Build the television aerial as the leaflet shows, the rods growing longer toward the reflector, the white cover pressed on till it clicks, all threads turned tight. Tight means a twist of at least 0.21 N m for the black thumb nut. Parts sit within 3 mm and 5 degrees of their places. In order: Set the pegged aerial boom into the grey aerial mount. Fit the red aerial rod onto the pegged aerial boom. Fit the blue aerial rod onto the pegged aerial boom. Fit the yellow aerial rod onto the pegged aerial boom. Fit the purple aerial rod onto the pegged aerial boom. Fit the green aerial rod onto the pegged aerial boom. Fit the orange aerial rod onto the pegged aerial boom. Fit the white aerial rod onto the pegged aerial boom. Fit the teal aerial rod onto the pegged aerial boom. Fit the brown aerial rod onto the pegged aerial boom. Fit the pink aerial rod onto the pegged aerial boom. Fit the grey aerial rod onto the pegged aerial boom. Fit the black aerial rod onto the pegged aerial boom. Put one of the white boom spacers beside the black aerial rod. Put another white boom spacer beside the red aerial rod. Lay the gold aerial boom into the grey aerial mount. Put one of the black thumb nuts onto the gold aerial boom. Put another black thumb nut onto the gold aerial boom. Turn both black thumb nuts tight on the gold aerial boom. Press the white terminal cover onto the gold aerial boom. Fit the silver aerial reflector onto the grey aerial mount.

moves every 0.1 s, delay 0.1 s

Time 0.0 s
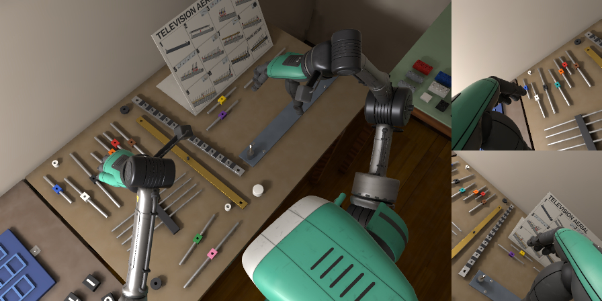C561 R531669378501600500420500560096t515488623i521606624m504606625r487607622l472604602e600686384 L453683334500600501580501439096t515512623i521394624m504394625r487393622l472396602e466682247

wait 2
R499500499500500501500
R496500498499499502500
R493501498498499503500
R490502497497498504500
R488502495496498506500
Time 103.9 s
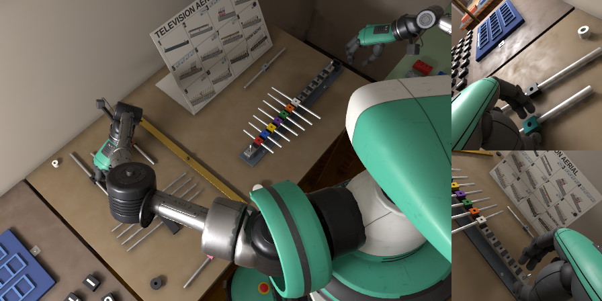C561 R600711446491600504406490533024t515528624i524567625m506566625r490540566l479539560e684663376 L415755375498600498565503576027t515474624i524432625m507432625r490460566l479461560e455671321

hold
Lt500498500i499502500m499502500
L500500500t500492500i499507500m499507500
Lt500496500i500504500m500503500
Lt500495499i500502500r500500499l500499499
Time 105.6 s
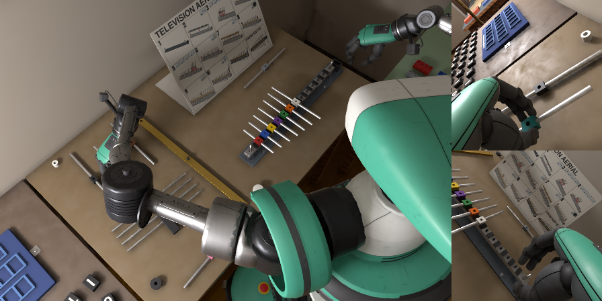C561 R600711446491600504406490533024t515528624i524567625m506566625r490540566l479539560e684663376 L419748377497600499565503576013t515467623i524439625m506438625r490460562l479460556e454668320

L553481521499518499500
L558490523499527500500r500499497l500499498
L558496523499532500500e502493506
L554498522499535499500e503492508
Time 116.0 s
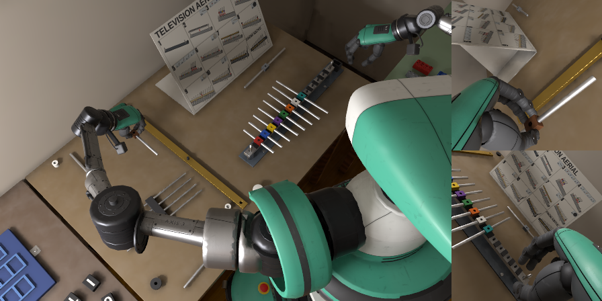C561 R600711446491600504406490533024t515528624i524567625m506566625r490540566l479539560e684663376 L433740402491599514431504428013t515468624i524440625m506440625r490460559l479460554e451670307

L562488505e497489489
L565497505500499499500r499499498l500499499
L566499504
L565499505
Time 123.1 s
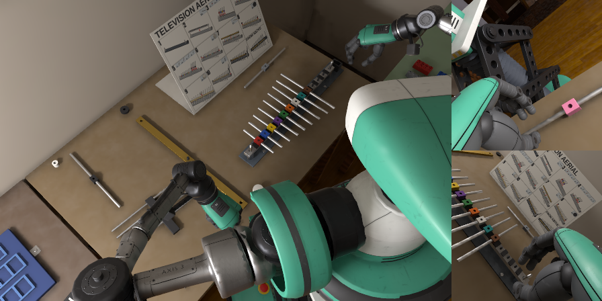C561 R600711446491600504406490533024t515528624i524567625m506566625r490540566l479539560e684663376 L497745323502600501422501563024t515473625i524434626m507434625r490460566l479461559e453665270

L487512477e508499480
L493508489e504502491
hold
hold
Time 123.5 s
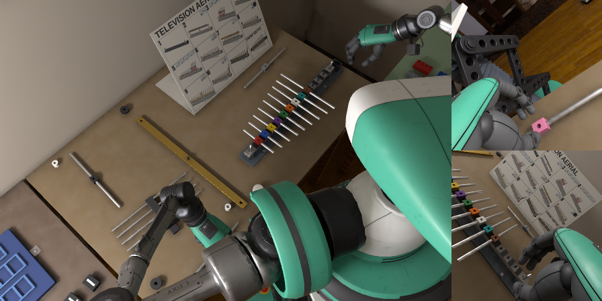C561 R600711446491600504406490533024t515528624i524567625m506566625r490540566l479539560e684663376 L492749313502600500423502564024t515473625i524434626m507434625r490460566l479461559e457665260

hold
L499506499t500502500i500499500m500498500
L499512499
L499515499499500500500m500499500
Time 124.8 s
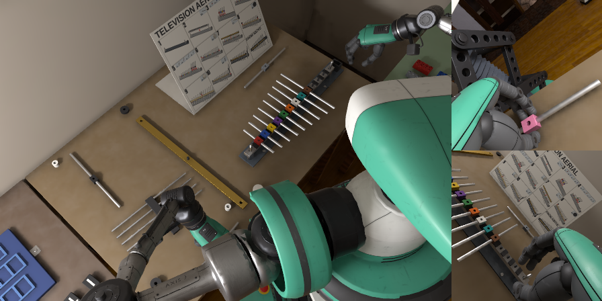C561 R600711446491600504406490533024t515528624i524567625m506566625r490540566l479539560e684663376 L491755312502600498423502564021t515472625i524436626m507435626r490460566l479461559e456665264

Lt500495499i499503499m500502499
Lt501488496i499506497m499505497r500499498l500500498
Lt502482494i498508497m499507496r500500497
Lt502482494i498508497r500500497l501500497
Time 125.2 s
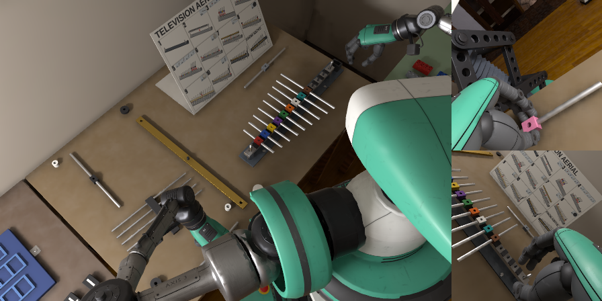C561 R600711446491600504406490533024t515528624i524567625m506566625r490540566l479539560e684663376 L491755312502600498423502564014t515469625i524440626m507440626r490460566l479461559e456665264

L501495502t502482494i498510497m500508497r500500497
L503485505r500500497l501499498
L509474512r500500497l500500498
L517465522r500500497l500500498
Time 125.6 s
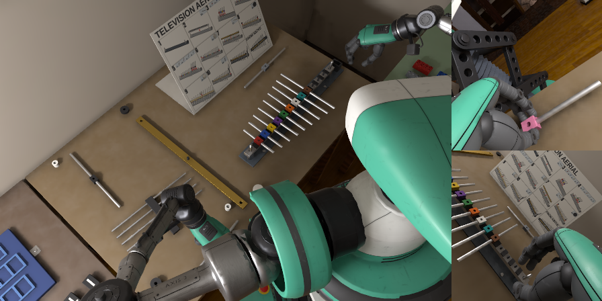C561 R600711446491600504406490533024t515528624i524567625m506566625r490540566l479539560e684663376 L491753313502600498423502564013t515468624i524440626m507440625r490460562l479461556e456665264

L527467532500498500500
L536476542500493500500r500499497l500499498
L542487547500488500500
L545494550500483500500
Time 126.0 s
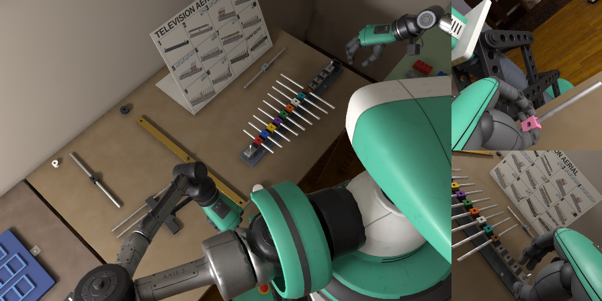C561 R601711445491600504406490533024t515528624i524567625m506566625r490540566l479539560e684663376 L499741323501600499422502562013t515468624i524440626m507440625r490460559l479461554e452665273

L546497550500480500500r499499498l500499498e494500558
L547498550500478499500e499497558
L545498551501476499500
L544498551501474499500r500498499
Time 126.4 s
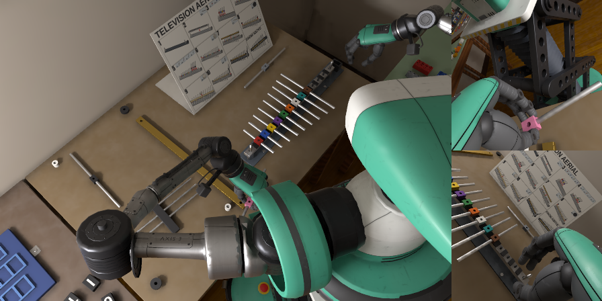C561 R600711446491600504406490533024t515528624i524567625m506566625r490540566l479539560e684663376 L517739343501600498409502542013t515468624i524440626m507440625r490459557l478459552e449665297

L542498553501473500500
L541498555501473500500e513498548
L539498557502473499500e517494548
L536498558502472499500
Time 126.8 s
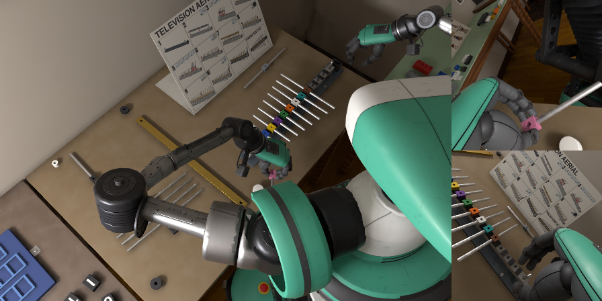C561 R600711446491600504406490533024t515528624i524567625m506566625r490540566l479539560e684663376 L535738364502600498400502508013t515468624i524440626m507440625r490457556l478459551e453665318

L533498560501472500500
L531498561501473500500
L530498562502474500500
L527498563502475499500e535490540
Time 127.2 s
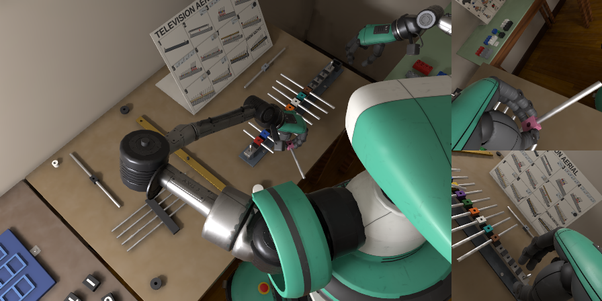C561 R600711446491600504406490533024t515528624i524567625m506566625r490540566l479539560e684663376 L550737390502600499406502467013t515468624i524440626m507440625r490457556l478459551e463662337

L525497564502476499500
L524497565502477500500
L524497565502480500500
L523498565502483500500
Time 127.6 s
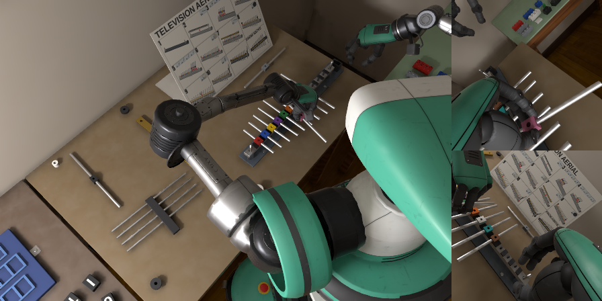C561 R600711446491600504406490533024t515528624i524567625m506566625r490540566l479539560e684663376 L561736415503600500421503438013t515468624i524440626m507440625r490457556l478459551e477660352

L522501561502487500500e548511526
L522504556e549517521
L519508545e545520515
L514510531
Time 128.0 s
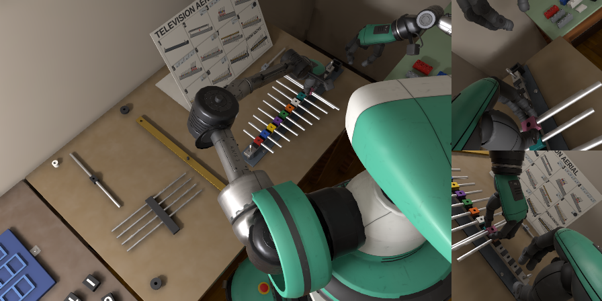C561 R600711446491600504406490533024t515528624i524567625m506566625r490540566l479539560e684663376 L570736440503600501433503425013t515468624i524440626m507440625r490457556l478459551e496665363

L508509517
hold
L500501503
hold
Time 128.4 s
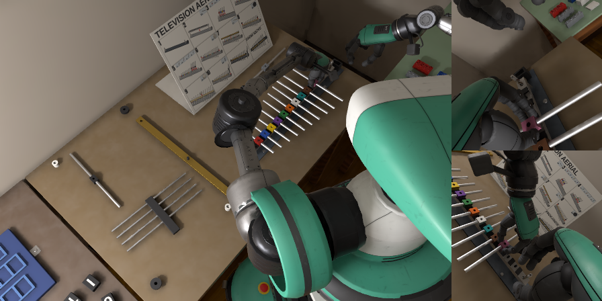C561 R601711446491600504406490533024t515528624i524567625m506566625r490540566l479539560e684663376 L574739448503600502434503425013t515468624i524440626m507440625r490457556l478459551e507670365

hold
L500503500501499500500
L500506501501498501500
L500508501
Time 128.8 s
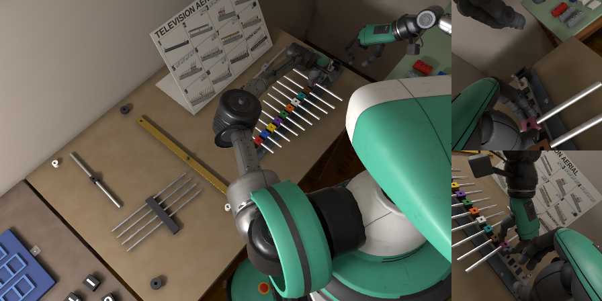C561 R600711446491600504406490533024t515528624i524567625m506566625r490540566l479539560e684663376 L574740449503600503434504425013t515468624i524440626m507440625r490457556l478459551e507671365

L500508500
hold
hold
L499507500
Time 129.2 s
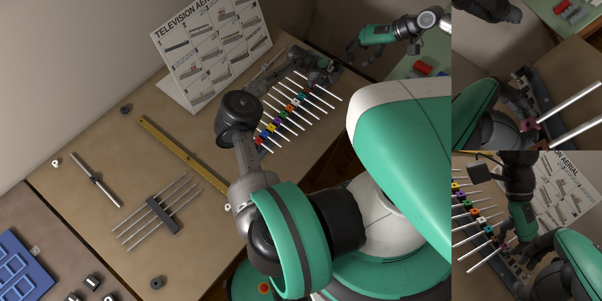C561 R600711445491600504406490533024t515528624i524567625m506566625r490540566l479539560e684663376 L574741449503600504435505424013t515468624i524440626m507440625r490457556l478459551e508671365

hold
hold
L500504499
L500503499
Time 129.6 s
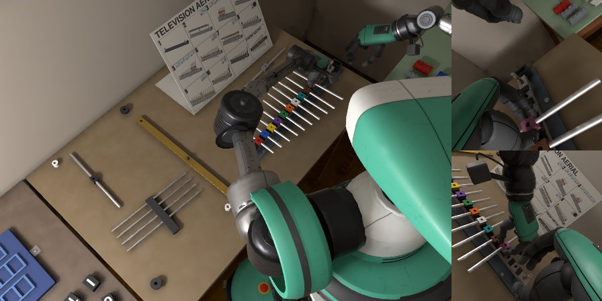C561 R600711445491600504406490533024t515528624i524567625m506566625r490540566l479539560e684663376 L574741449503600504435505424013t515468624i524440626m507440625r490457556l478459551e508671365

L500500500
L500498500
hold
hold
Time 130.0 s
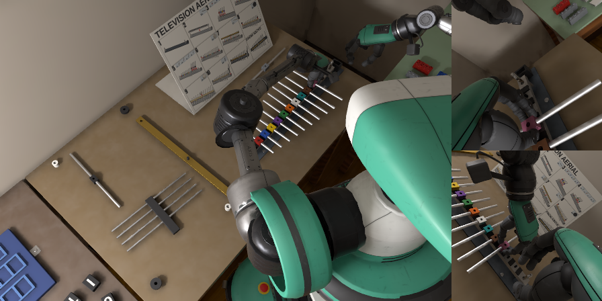C561 R600711446491600504406490533024t515528624i524567625m506566625r490540566l479539560e684663376 L574741449502600503435504424013t515468624i524440626m507440625r490457556l478459551e507671365

L500499499
hold
hold
L500504498501500502500
L501507497502500503500
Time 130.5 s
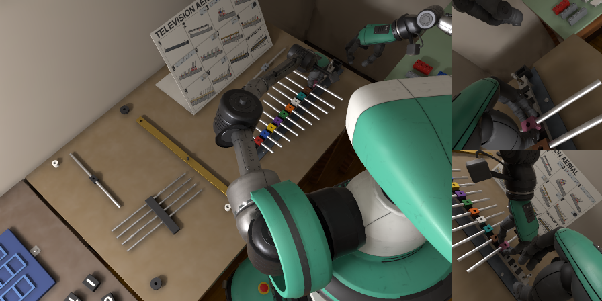C561 R600711446491600504406490533024t515528624i524567625m506566625r490540566l479539560e684663376 L574740449502600503435504424013t515468624i524440626m507440625r490457556l478459551e507671365

L501506497502500503500
hold
hold
L500504499
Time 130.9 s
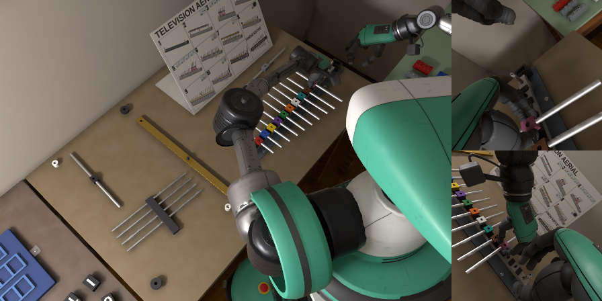C561 R600711445491600504406490533024t515528624i524567625m506566625r490540566l479539560e684663376 L574741449499600506435504424013t514468624i524440626m507440625r490457556l478459551e507670365

L500502499
L500500499
L500498499
L500497499
hold
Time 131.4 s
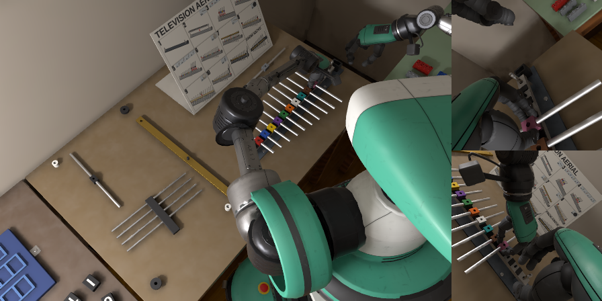C561 R600711446491600504406490533024t515528624i524567625m506566625r490540566l479539560e684663376 L574741448499600505435503424013t515468624i524440626m507440625r490457556l478459551e507669365

hold
hold
L500504501499499501500
L501508502e505510500
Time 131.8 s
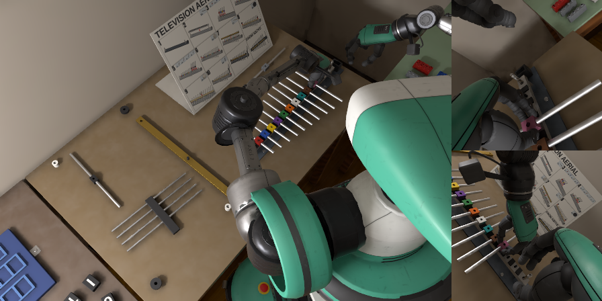C561 R600711446491600504406490533024t515528624i524567625m506566625r490540566l479539560e684663376 L574740448499600505435503424013t515468624i524440626m507440625r490457556l478459551e507669365

L501507501e503510500
hold
hold
hold
L499502500t501487496i499507498m499507497
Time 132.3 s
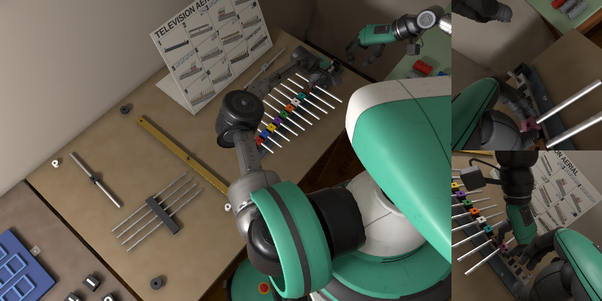C561 R600711446491600504406490533024t515528624i524567625m506566625r490540566l479539560e684663376 L575742449498600504436502424013t515468624i524440626m507440625r490457556l478459551e508672366

Lt500496499i500502499m500502499e500505499
L499503500t500501500i500499500m500499500
Lt500501500i500498500m500499500
L500501500t500502500i500498500m500498500
L500498500t500503500i500497500m500498500e498503499
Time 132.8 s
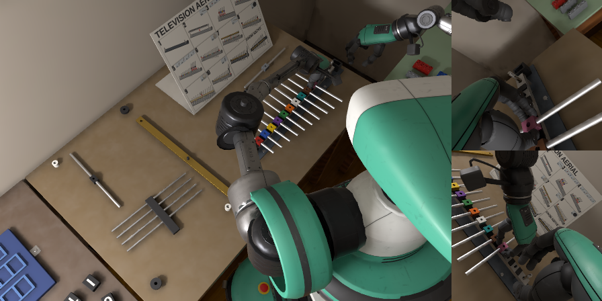C561 R601711445491600504406490533024t515528624i524567625m506566625r490540566l479539560e684663376 L574742449498600505436502423015t515469624i524439626m507438626r490457556l478459551e508673365

L500495500t500505500i500494500m500495500r500501501l500501501
L500491500t500506500m500496500r500501502l501502503
L500486500i500497500r500502506l501502505
L498483499r500501504
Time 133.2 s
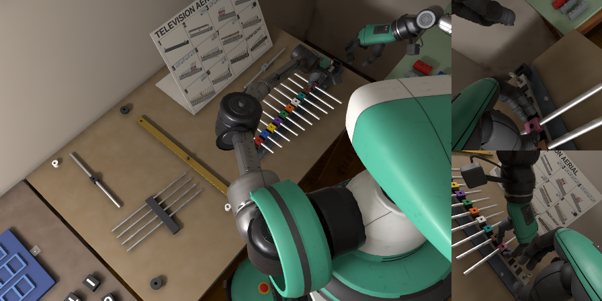C561 R600711446491600504406490533024t515528624i524567625m506566625r490540566l479539560e684663376 L575741449498600504436502424024t515472624i524434626m507434626r490458557l478460552e508673365

L492483498t500499501i500501500r500503504
L484484496500499500500r500502503l500499503
L470485494500496500500t500497500r500501503
L457485491500491499500r500500502l500500503
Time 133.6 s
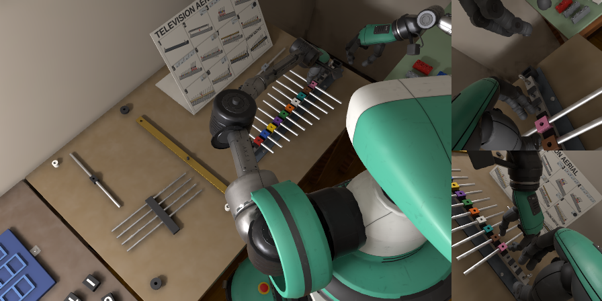C561 R601711446491600504406490533024t515528624i524567625m506566625r490540566l479539560e684663376 L572734448498600505436502423026t515474625i524434626m507433626r490461562l479461556e503669364

L446487489500483498500r500500502e454481482
L440490487501477498500r500500502e454481478
L438492486501473498500r500499501e457484475
L438493486501471498500r500499501e461490473
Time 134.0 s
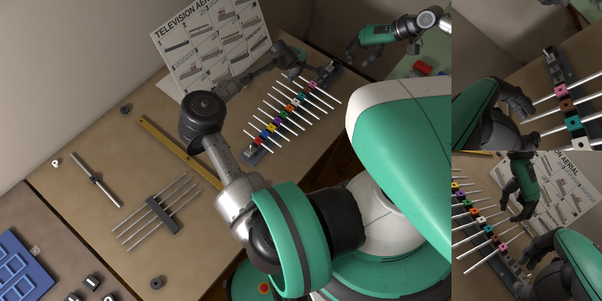C561 R600711446491600504406490533024t515528624i524567625m506566625r490540566l479539560e684663376 L552729444499600506453505412024t515472624i524434626m507433626r490461565l478461559e486663358

L438494486501472498500e465492472
L439494487501474498500
L444494488501480499500
L452495489501486499500
